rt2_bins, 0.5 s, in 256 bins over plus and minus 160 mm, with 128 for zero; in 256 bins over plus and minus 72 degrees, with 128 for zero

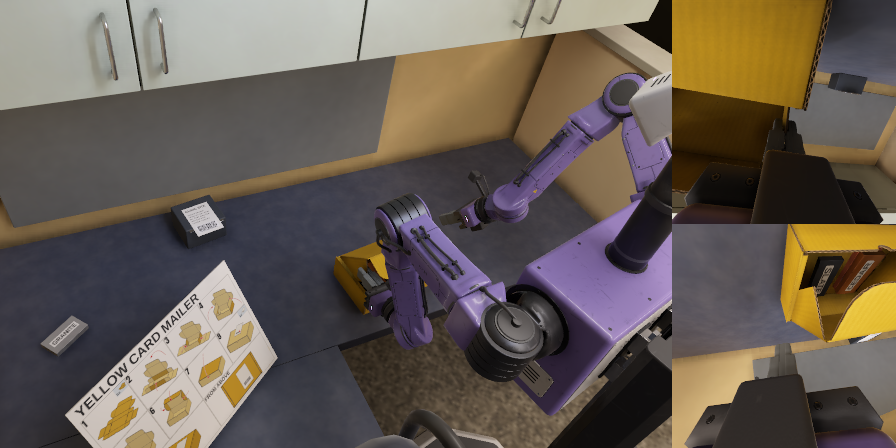R 504 -147 179, 65 17 -74, -16 98 9, 0. L 500 124 122, 99 -10 -12, 10 99 2, 6. Base. Camera -123 793 1188, 53 -47 -71, -58 -81 11

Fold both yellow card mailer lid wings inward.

0 183 209 104 142 171 146 254 128 128 128 128 128 128 244 128 128 128
